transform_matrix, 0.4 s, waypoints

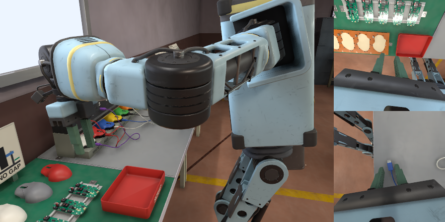R 305 -271 60, -9 42 -90, 98 20 0, 30. L 405 443 247, -14 2 -99, -17 -99 0, 28. Base. Camera 80 890 526, 24 -91 -35, -97 -25 -1
right matrix: -0.184 0.979 -0.088 0.305 0.884 0.204 0.420 -0.271 0.429 -0.001 -0.903 0.060; gripper: 0.030
left matrix: 0.975 -0.168 -0.144 0.405 -0.167 -0.986 0.021 0.443 -0.146 0.003 -0.989 0.247; gripper: 0.028
base: 0.000 0.000 0.000

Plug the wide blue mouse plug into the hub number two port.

right matrix: -0.185 0.979 -0.092 0.304 0.887 0.206 0.412 -0.269 0.423 -0.005 -0.906 0.012
left matrix: 0.975 -0.168 -0.145 0.406 -0.167 -0.986 0.021 0.443 -0.146 0.003 -0.989 0.247
